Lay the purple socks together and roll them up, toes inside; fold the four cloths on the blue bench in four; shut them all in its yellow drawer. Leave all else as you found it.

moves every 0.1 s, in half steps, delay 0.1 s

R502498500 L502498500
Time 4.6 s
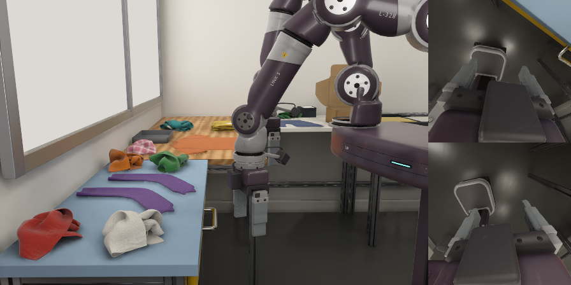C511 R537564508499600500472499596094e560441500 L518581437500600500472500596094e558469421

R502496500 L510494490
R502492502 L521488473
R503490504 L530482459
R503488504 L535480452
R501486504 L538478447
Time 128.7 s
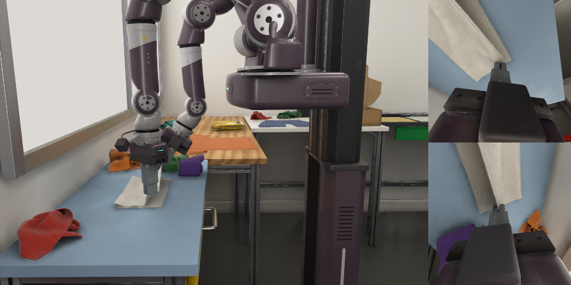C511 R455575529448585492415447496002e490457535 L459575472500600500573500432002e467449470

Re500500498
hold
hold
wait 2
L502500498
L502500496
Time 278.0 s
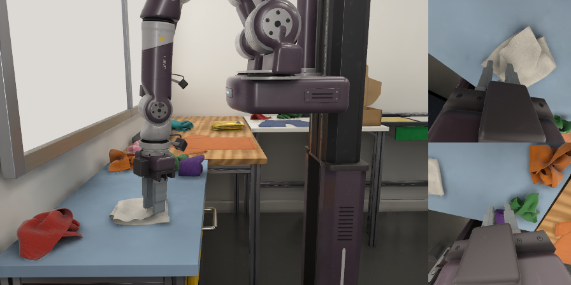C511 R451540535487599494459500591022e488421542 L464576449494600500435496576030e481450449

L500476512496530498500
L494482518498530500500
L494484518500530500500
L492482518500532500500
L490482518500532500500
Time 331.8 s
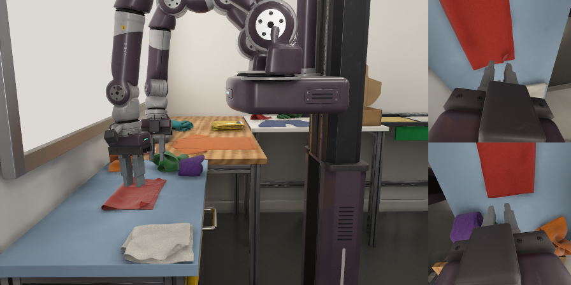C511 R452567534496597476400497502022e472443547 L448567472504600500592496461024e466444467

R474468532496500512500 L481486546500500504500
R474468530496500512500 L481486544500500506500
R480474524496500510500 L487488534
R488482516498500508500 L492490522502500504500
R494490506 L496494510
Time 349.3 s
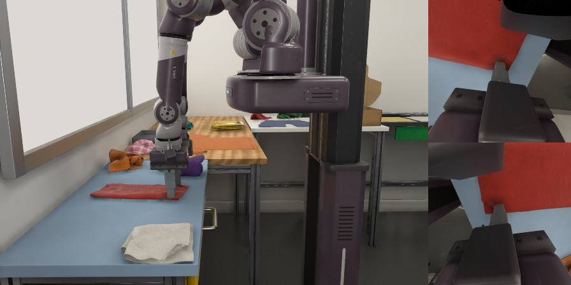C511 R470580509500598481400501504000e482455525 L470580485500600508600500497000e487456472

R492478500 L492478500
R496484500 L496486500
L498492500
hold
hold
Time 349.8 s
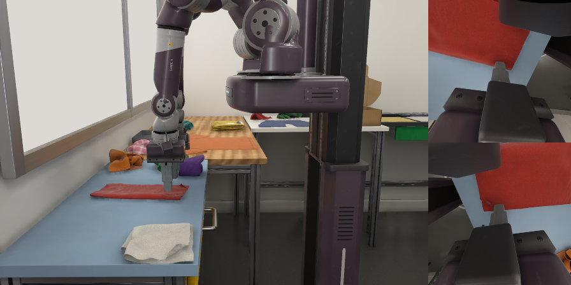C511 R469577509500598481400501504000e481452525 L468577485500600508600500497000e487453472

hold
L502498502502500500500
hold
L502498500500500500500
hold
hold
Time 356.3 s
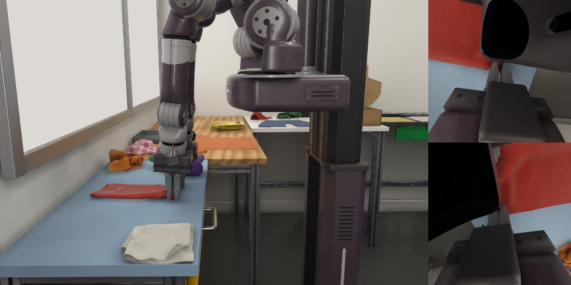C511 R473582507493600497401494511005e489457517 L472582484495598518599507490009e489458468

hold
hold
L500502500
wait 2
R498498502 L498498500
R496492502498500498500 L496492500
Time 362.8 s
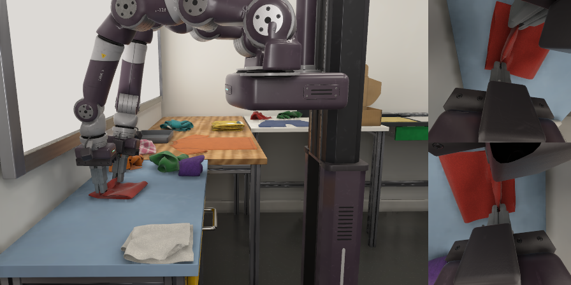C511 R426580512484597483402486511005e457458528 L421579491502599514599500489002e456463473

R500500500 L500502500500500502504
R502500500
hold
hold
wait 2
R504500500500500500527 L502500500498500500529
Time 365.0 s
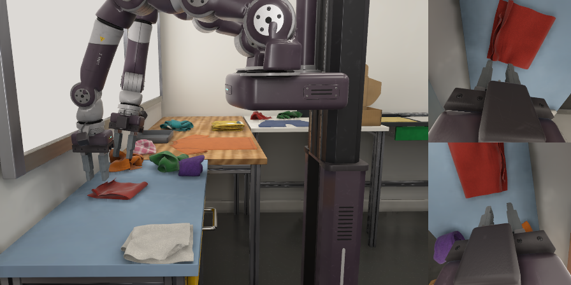C511 R430561526484597481402487518032e461439539 L422568488501599512599500489032e458452471

R533468544498510496500 L526478498492500500500
R533468542496510496500 L528480498492500500500
R529472538496510498500 L526484498492500500500
R520478528 L520488498
R514488516500504498500 L512492498498500500500
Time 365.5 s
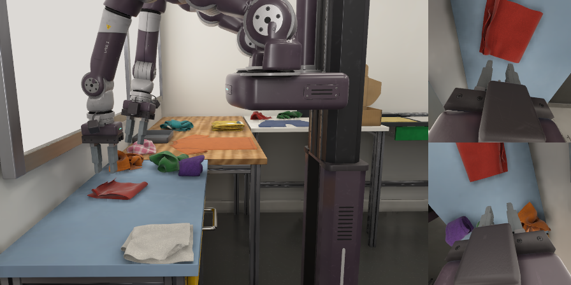C511 R436553537484597480404489526032e466431548 L428563487500600506599500489032e461446473

R508496506 L506496498
hold
hold
hold
L508504508498500500538
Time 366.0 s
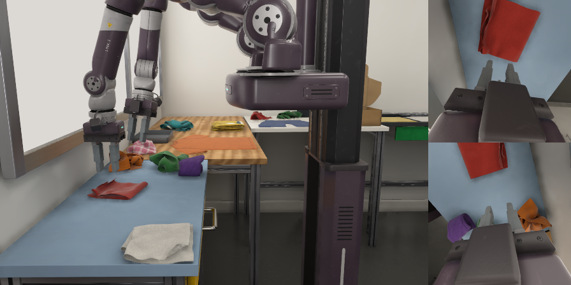C511 R437553538484597480404490527032e466431549 L428563487500600505599500489032e461445474

L512512516496502500500
L514520524496504500500
L516524530496506500500
L516526532496508502500
L518526530498506502500
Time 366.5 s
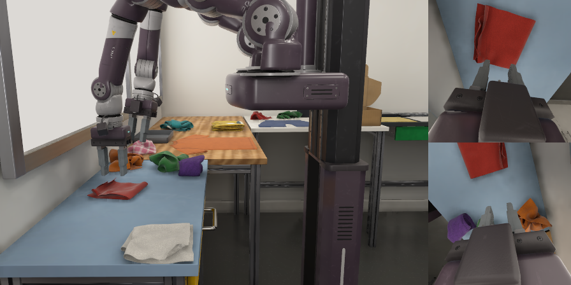C511 R437553538484597480404490527032e466431549 L432569494500600501599500485070e462450480

L516528528498506500500
L514532524496506500500
L508536518
L500538510
L484526506
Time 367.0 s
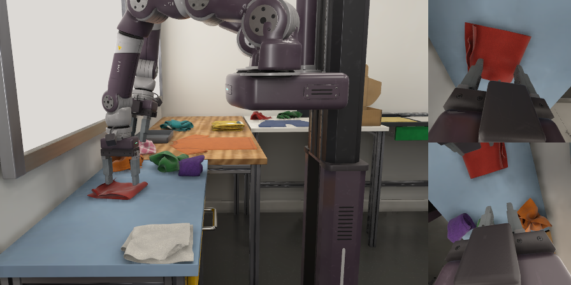C511 R437553538484597480404490527032e466431549 L434579500500600499598499481070e462459486

L468512504
L470508504
L480508504
R504498498 L490502502
hold
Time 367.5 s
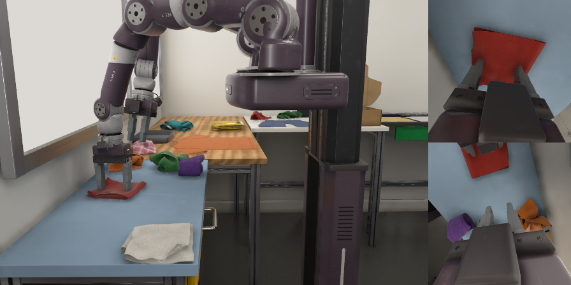C511 R437553538484597480404490527032e466431549 L428581501500600499598499481070e460465486

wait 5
L502500498
hold
hold
L502498498
hold
L502500498
hold
hold
hold
L502500480500498500500
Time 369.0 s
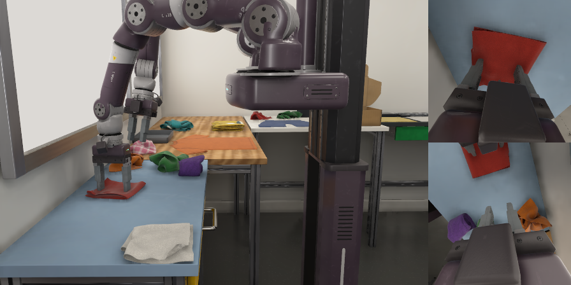C511 R437553538484597480404490527032e466431549 L428581501500600499598500481070e460465486

L503500460
L505498440502496500500
L505498428502496500500
L505500424500496500500
L505500426498494498500
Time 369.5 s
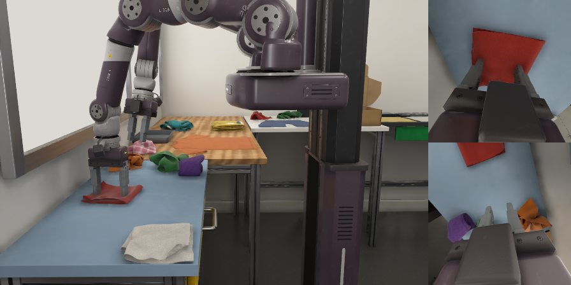C511 R437553538484597480404490527032e466431549 L428582487500600500599500484070e457461475

L507498426498494498500
L507498424500496500500
L505500424500496500500
L505500426500496500500
L505498426500496500500
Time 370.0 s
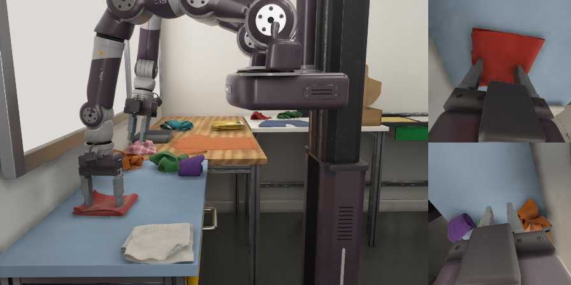C511 R437553538484597480404490527032e466431549 L429582469500600501599500488070e455460464

L505498426498494500500
L505500426498494500500
L505500426500496500500
L507498426500496500500
L507498426498494500500
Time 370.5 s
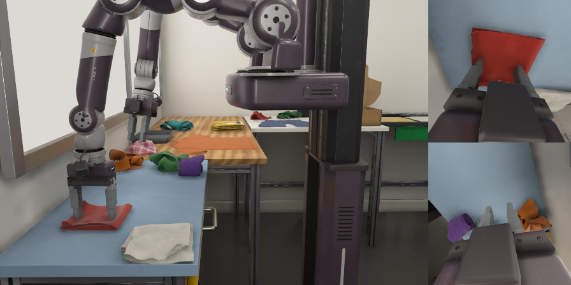C511 R437553538484597480404490527032e466430549 L430582446500600501600500493070e455459445

L505500426
L505500426498496500500
L505498426498496500500
L505498428500496498500
L505500444500496498500
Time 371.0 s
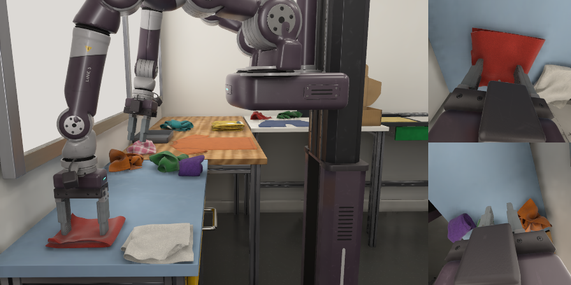C511 R437553538484597480404490527032e466431549 L431582426500600501600500497070e457460431

L503498462498496500500
L504498480
hold
hold
hold
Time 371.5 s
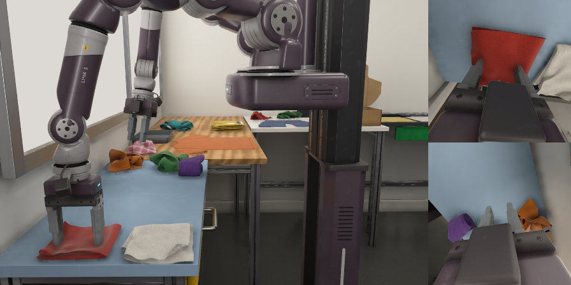C511 R437553538484597480404490527032e466431549 L431582419500600500600500499070e458460427

hold
hold
L502500502
hold
L502498502
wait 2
L504476504
L506456506
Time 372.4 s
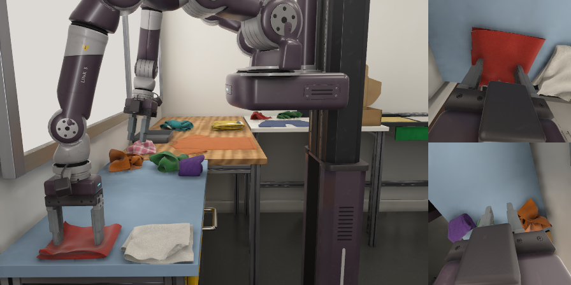C511 R437553538484597480404490527032e466431549 L431581419500600500600500499070e458459428

L504466504
L502486502
hold
hold
R508498512500508500496 L510486514498500508494
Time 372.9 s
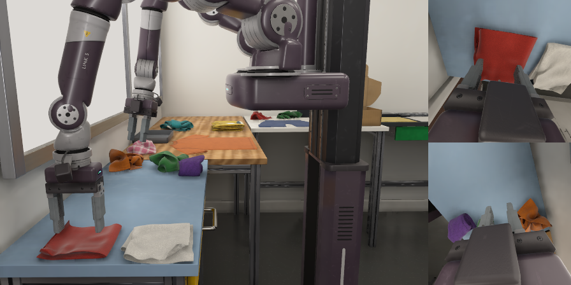C511 R437553538484597480404490527032e466431549 L432575420500600500600500499070e459455428

R516498524500518498500 L520470528494498518500
R525498536500526496500 L531454540492496526494
R529498544500532496500 L537446547492496530500
R531498544500534494500 L539444549490496532494
R529498542502534494500 L539446551492496532500
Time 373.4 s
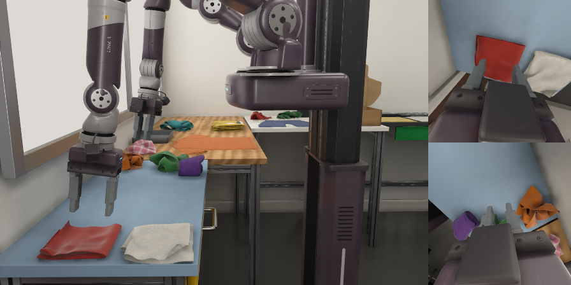C511 R442553546483597483412493547028e468429555 L438565429479598494598521501053e464440436

R527498544502534494500 L541450557498498528494
R529498544502534494500 L543454561506502524500
R529498542500534494500 L543456563510504522494
R527496542500534494500 L541460559512506518500
R529496542502532494500 L529470546520508508494
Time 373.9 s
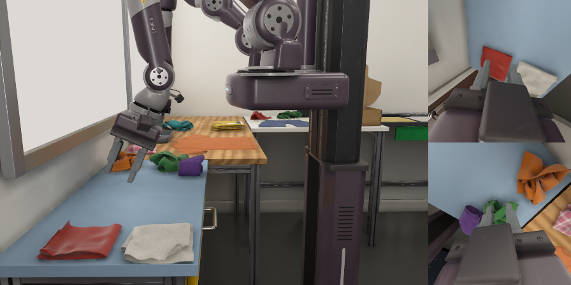C511 R449552558484598489432497573028e471427562 L449552445456590496590544502041e471431447

R529498542502532494500 L516480532530512498500
R527498540502534494500 L508486522534514493500
R527500538502534494500 L508486518534514491500
R529506534500534496500 L508486516534514491500
R530510532500534496500 L508486518534516491500
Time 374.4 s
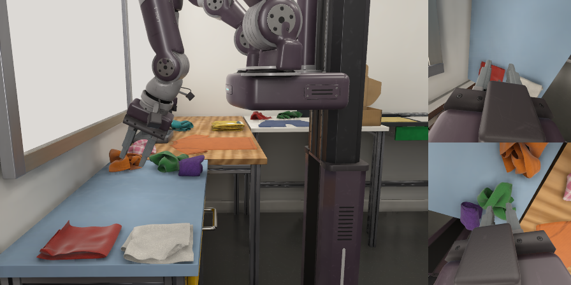C511 R456552569487599494458500591028e474427570 L453547452459588524591541504035e474427436

R530512528500534496500 L508486518532516492500
R530516524500534498500 L508486516532514492500
R530518522500534498500 L508488516532514490500
R530518524500534498500 L508488516532512490500
R528516524500534498500 L508490516530510486500
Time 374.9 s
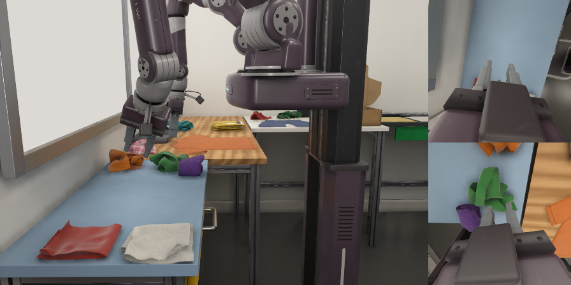C511 R464557576487599497489502599028e478431576 L455543458472579554595532502035e473429425

R530516522500534498500 L508490518528506480500
R530518524500534496500 L508490522528504478500
R530518524500534496500 L508490522528504478500
R530518522498534498500e502518530 L508490522528506478500e488516494
R528516522498532498500 L508488520528504480500e486530490
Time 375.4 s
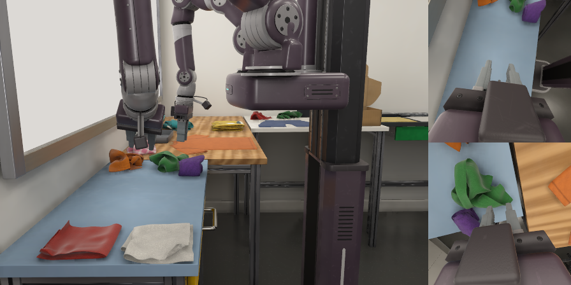C511 R471562582489599499519503598028e480435581 L457541463487568572599515503035e470433423

R522514518500526498500 L508490516522504484500e486526492
R516508512502518498500 L506494510514502488500e488522496
R510504506 L504498504508500494500
R504500502500502500500 L502498500
hold
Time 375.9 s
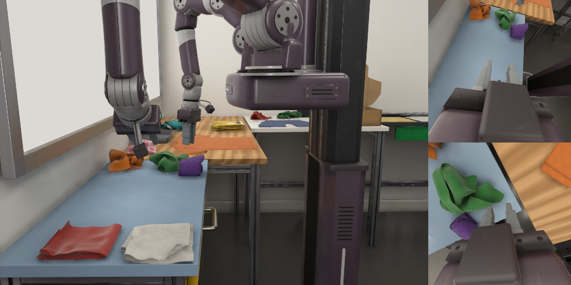C511 R476566586491600501538503592028e481439586 L458539466498556583600500502035e468439421

hold
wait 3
R500498498
hold
hold
hold
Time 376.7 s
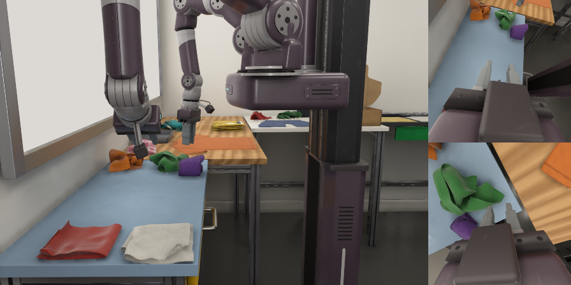C511 R476565586491600501539503592028e481439586 L458539466498556583600500502035e468439421

R498510504498508498494
R494524508496516498500
R490536512496522496500
R488542514496526496500
R490546510496522496500
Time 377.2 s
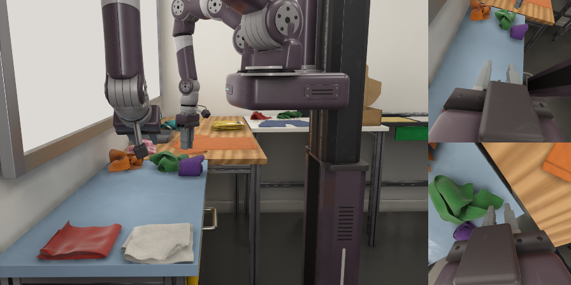C511 R473573588494600499553505585022e478446589 L458539466498556583600500502035e468439421

R494546508498516498500
R498538504
R500524500
R500510500
hold
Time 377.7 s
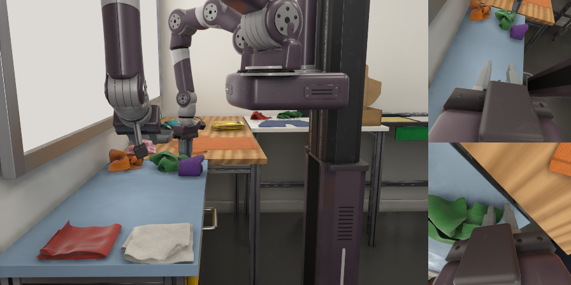C511 R472582590495600498559505581022e476455591 L458539466498556583600500502035e468439421

R502498500
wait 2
R502500500
R502504500
hold
R500502498
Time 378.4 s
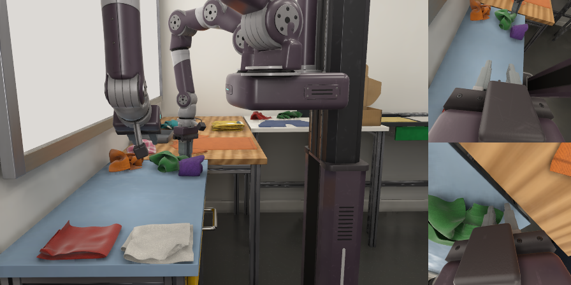C511 R472583590494600498558505581022e476456591 L458539466498556583600500502035e468439421

R500502498
R502502500
hold
hold
hold
R502502498500500500494
